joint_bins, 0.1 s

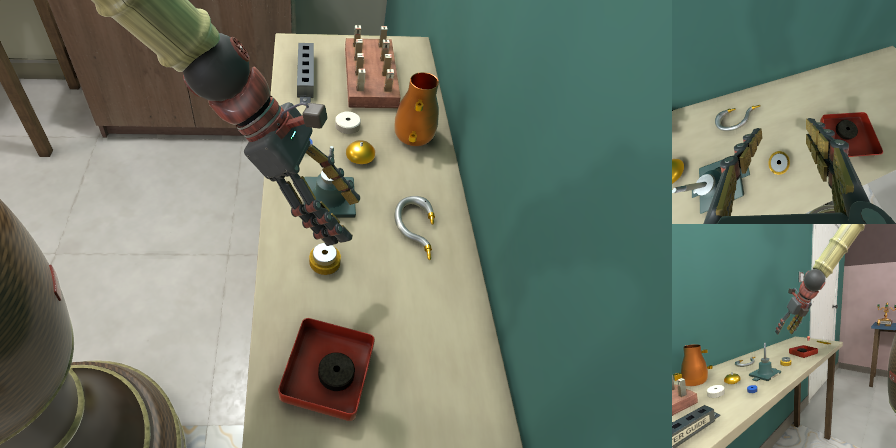R joints 5 -1 60 87 -86 23 -64, 637 -164 165, 46 -43 -77, -68 -74 0, 71. Torso joints 261. Camera 374 -631 799, 30 55 -78, 90 -43 4

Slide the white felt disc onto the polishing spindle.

121 133 122 128 134 129 123 137 128
